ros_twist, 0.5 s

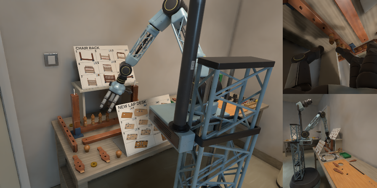R 566 329 920, 17 29 -94, -80 59 4, 37, tips 0 -31 175, 30 116 164, 0 29 178, -30 114 165. Base. Camera -628 640 1469, 85 -38 -35, -39 -92 6

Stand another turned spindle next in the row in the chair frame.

twist: {linear: {x: -0.043, y: -0.169, z: 0.157}, angular: {x: -0.14, y: 0.06, z: 0.01}}
gripper: {position: 0.038}
thumb: {thumb_x: 0.000, thumb_y: 0.000, thumb_z: 0.000}
index: {index_x: 0.000, index_y: 0.006, index_z: -0.005}
middle: {middle_x: 0.000, middle_y: 0.000, middle_z: 0.000}
ring: {ring_x: 0.000, ring_y: 0.005, ring_z: -0.003}
cmd_vel: {linear: {x: 0.000, y: 0.000}, angular: {z: 0.000}}
